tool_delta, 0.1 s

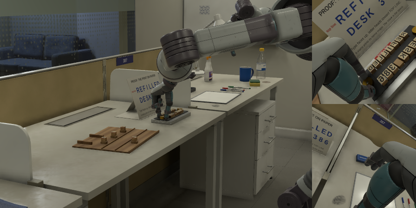R 332 267 2578, 0 100 0, -81 0 59, 119, tips 21 -14 152, 30 130 154, 6 130 155. L 22 512 2229, -2 100 1, 69 2 -73, 11, tips 28 -33 154, 24 -74 156, 9 -56 79. Base. Camera 555, 0 20 98, 100 0 0

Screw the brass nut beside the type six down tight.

R500501501500500500500i500500500 L501502500499500501501t500500500i500500500m500501500 B500500500
